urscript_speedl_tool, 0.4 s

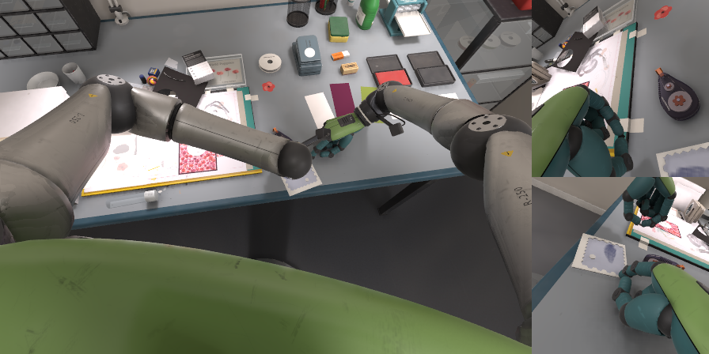R 184 694 369, -14 94 -32, -98 -17 -9, 0, tips 32 78 94, 29 110 121, 6 40 64, -10 38 59, -22 37 55. L 1 648 332, -1 100 3, 59 2 -81, 0, tips 17 -35 106, 19 -54 107, 7 -44 72, -10 -40 65, -21 -39 58. Camera 681, 0 92 40, 100 0 0

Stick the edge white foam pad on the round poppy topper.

speedl(in_tool([0.000, 0.000, 0.000, 0.00, 0.00, 0.00]), a=5) # right
rq_move(255) # right
set_thumb([0.000, 0.000, 0.000]) # right
set_index([0.000, 0.000, 0.000]) # right
set_middle([0.000, 0.000, 0.000]) # right
set_ring([0.000, 0.000, 0.000]) # right
set_little([0.000, 0.000, 0.000]) # right
speedl(in_tool([-0.122, -0.155, 0.002, -0.02, 0.01, 0.68]), a=5) # left
rq_move(255) # left
set_thumb([0.000, 0.000, 0.000]) # left
set_index([0.000, 0.000, 0.000]) # left
set_middle([0.000, 0.000, 0.000]) # left
set_ring([0.000, 0.000, 0.000]) # left
set_little([0.000, 0.000, 0.000]) # left
